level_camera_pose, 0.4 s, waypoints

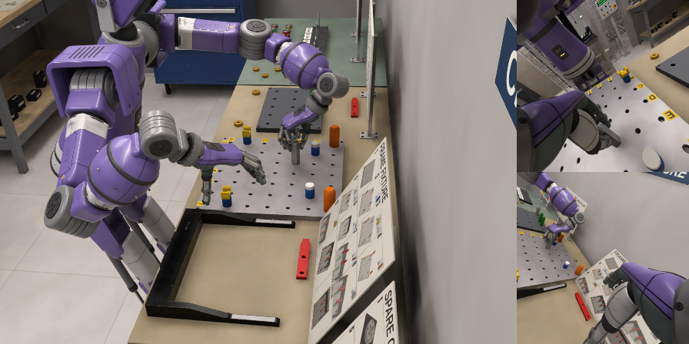R -94 680 977, 16 98 8, 88 -17 44, 96, tips 15 -12 123, 21 106 124, 4 106 125, -13 107 122. L 62 862 1436, 0 100 0, 100 0 -5, 14, tips 15 -33 124, 25 -60 125, 5 -63 125, -11 -43 55. Base. Camera 924, -3 55 83, 100 6 0
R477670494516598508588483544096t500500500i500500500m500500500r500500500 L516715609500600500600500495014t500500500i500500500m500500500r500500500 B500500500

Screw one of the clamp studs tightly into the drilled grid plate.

R476670494 L515715608500600500600500495020t501504500i501496500m500496500r500500502
